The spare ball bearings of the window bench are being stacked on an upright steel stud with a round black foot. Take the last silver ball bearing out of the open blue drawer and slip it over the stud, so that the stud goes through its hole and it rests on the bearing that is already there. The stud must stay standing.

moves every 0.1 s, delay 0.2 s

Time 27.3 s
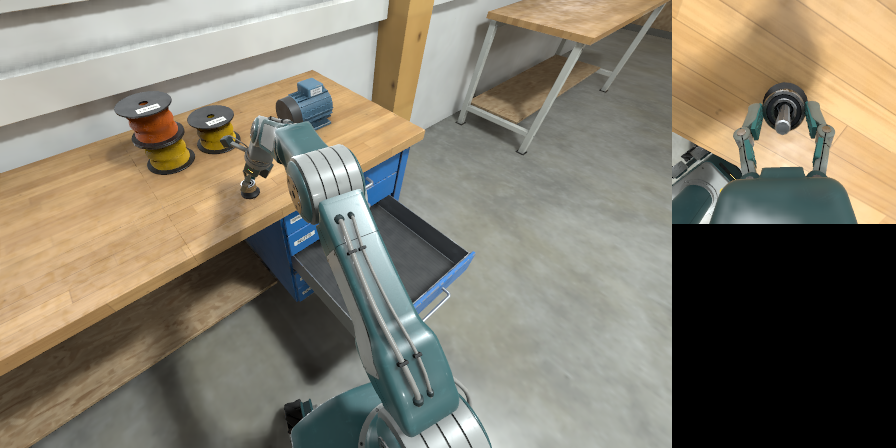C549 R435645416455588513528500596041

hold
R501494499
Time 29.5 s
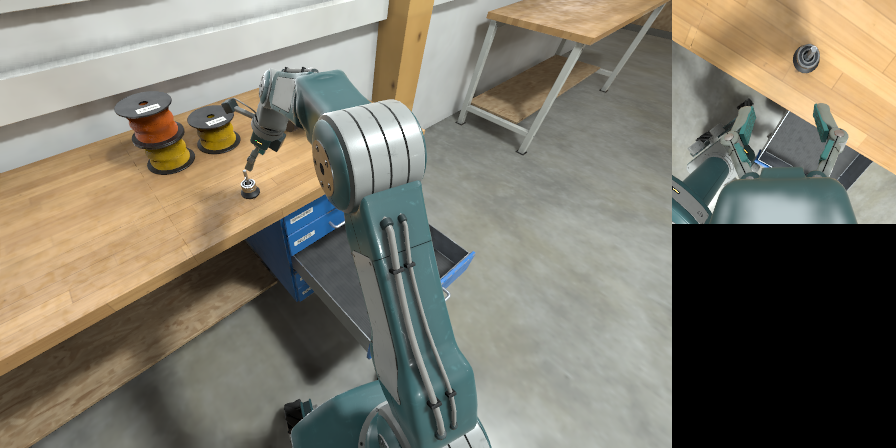C549 R452614399457589514530500596055

R542524486499505496500
R544525485498506495500
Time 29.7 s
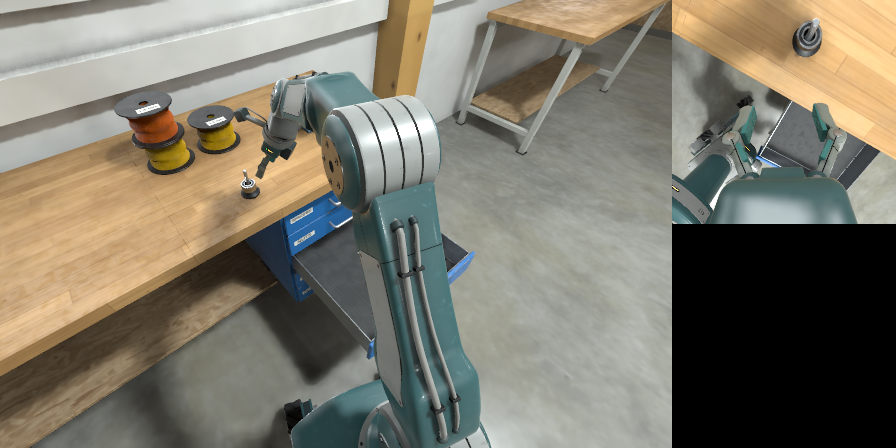C549 R459619396459590514533500595055

R545526484498506495500
R545526484498506496500
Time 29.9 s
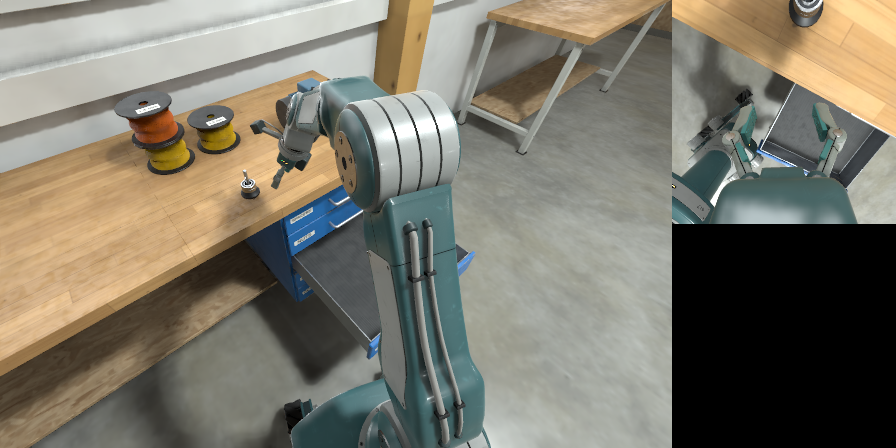C549 R469625393463592515537500593055

R545526484498506496500
R545526484498506495500
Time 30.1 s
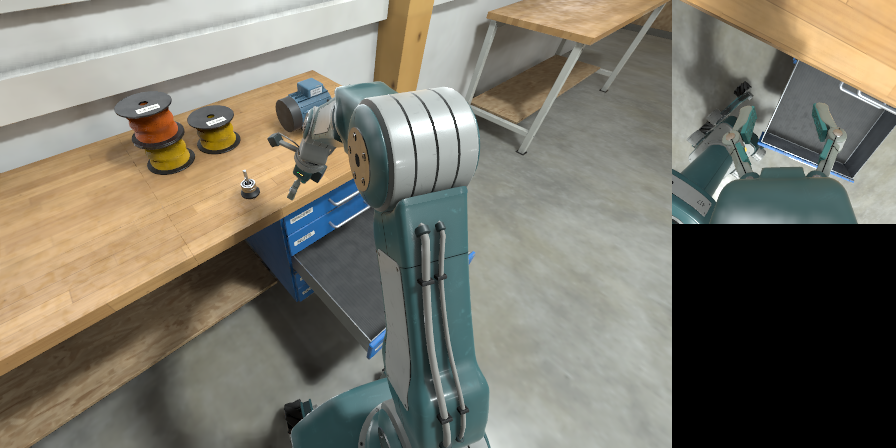C549 R479631390466593515541500591055

R544526484498505495500
R544526484498505495500
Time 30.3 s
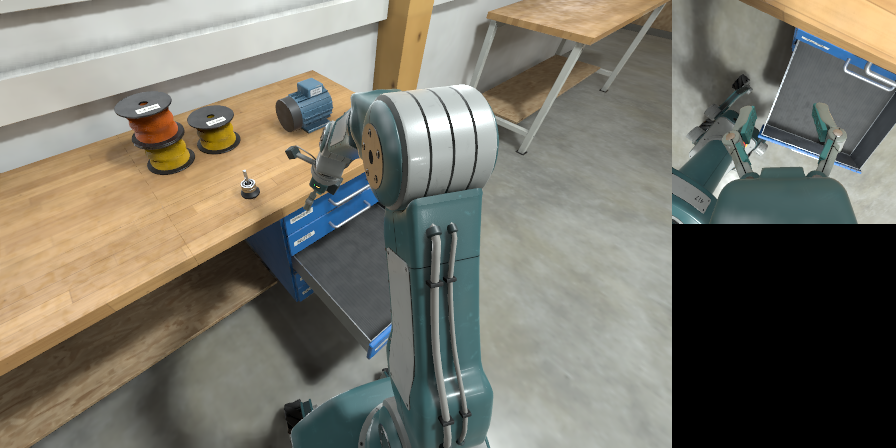C549 R488638386470594515545500589055

R544527483498506495500
R544526483497506496500
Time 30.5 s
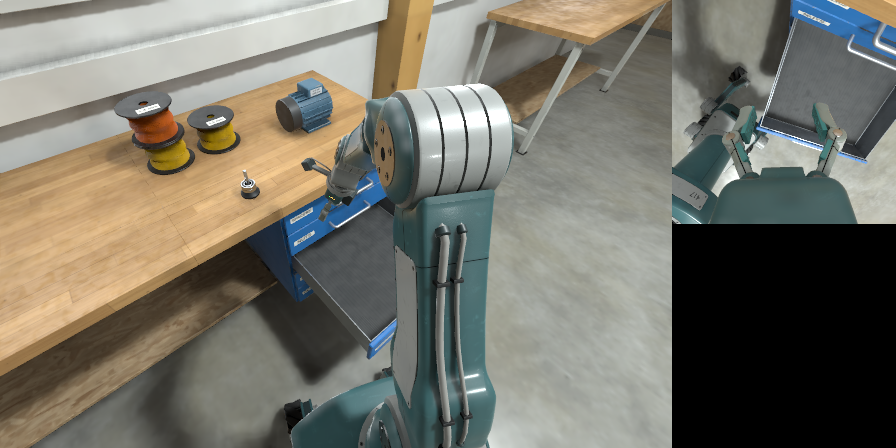C549 R498644383474595515549500587055

R544526484497506496500
R544526484497506495500
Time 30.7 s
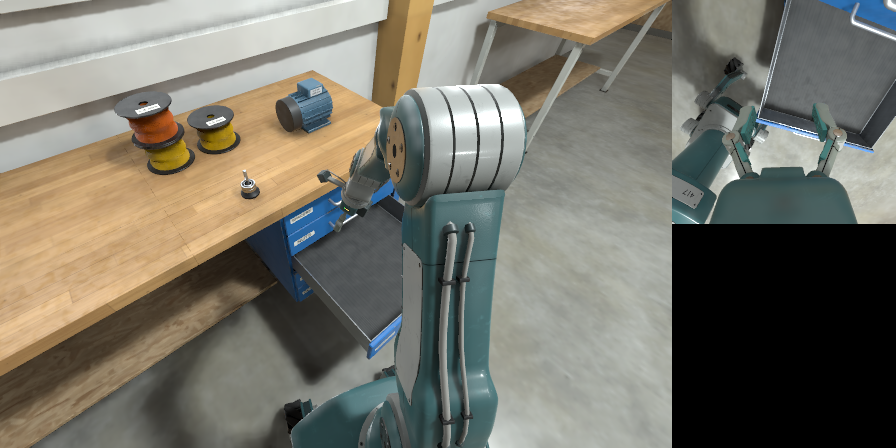C549 R508650379477596514553500585055

R544526484497506495500
R544527484498506496500
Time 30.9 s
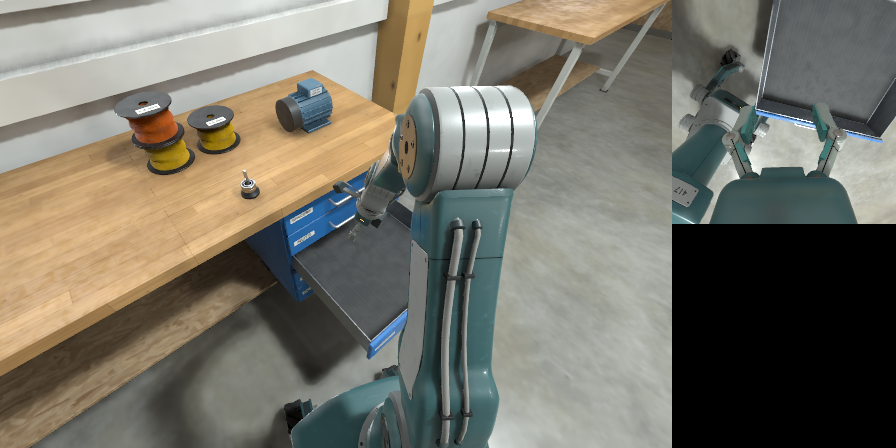C549 R517656376481597513557500583055

R545527484498506496500
R544526484497506496500
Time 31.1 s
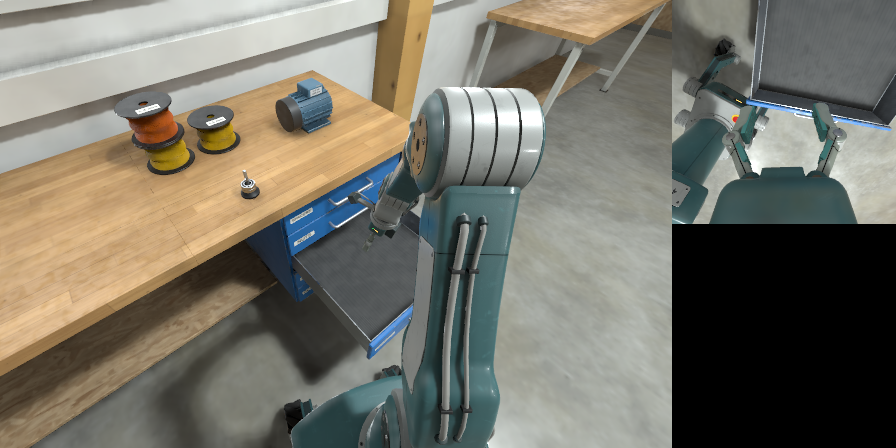C549 R527663372484598512560500580055

R543526484497505496500
R543527484497505496500
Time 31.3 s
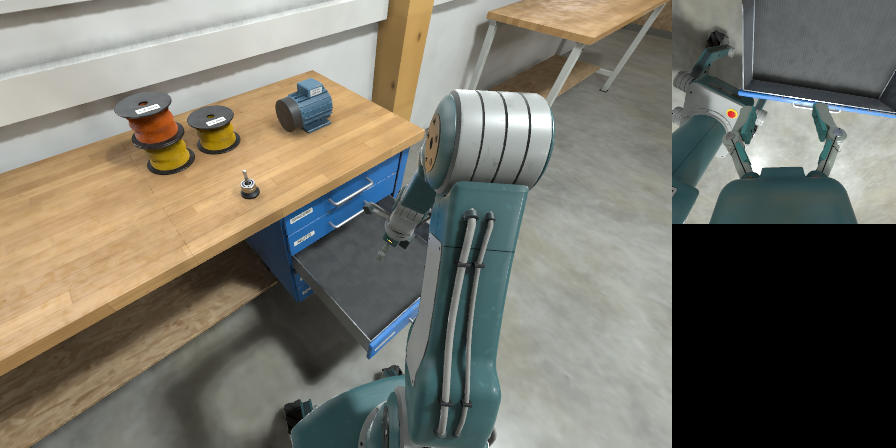C549 R537669369487599510564500577055

R542529485497506495500
R540533486496506496500
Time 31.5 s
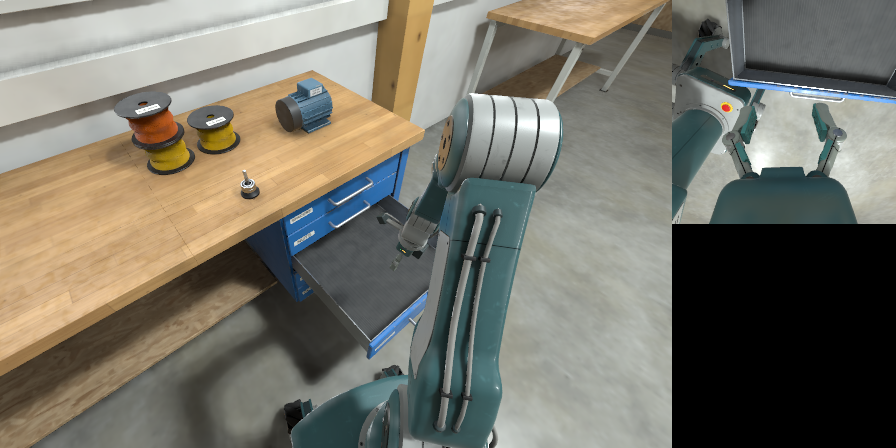C549 R546675365490599508567500575055

R537536488496506496500
R534539489497506496500
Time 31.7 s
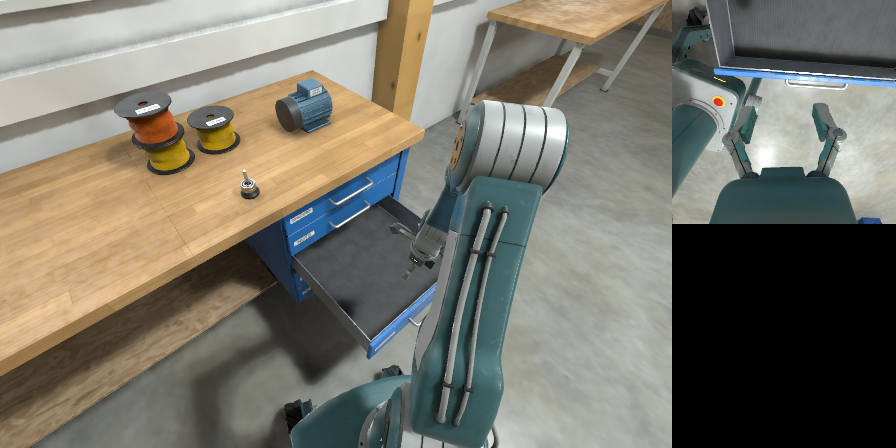C549 R555683362493600506570501571055

R529543491497506496500
R524545493497505496500
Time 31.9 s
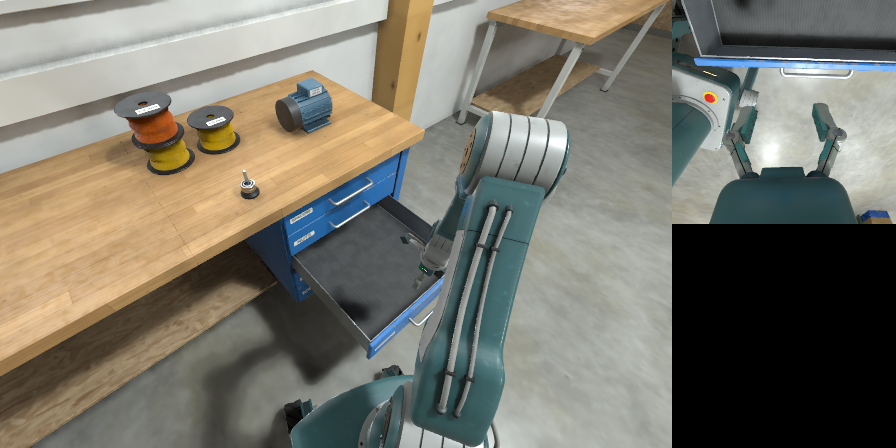C549 R563692360496600503573501568055

R519548495498504497500
R514549497
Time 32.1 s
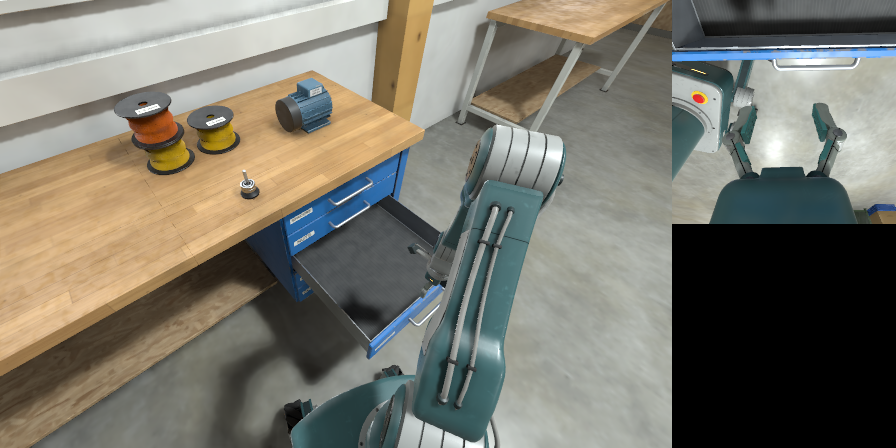C549 R568702358499600501576500565055

R509547499500501499500
R505542501
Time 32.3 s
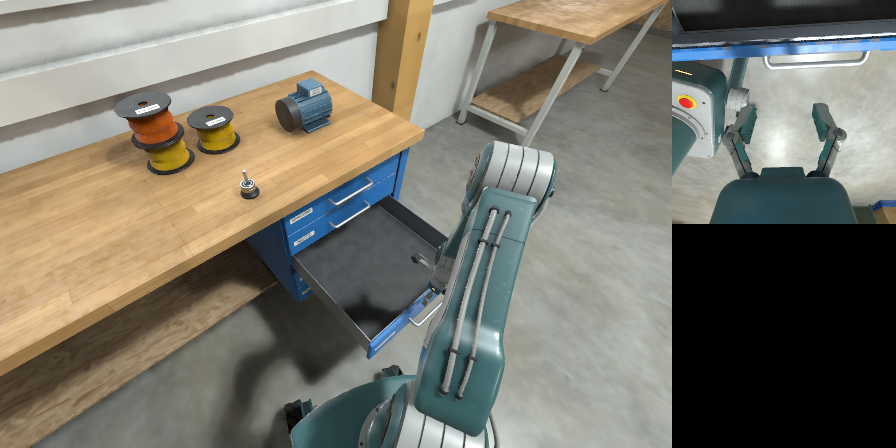C549 R572713358500600500577500564055

R501534502
R499527501
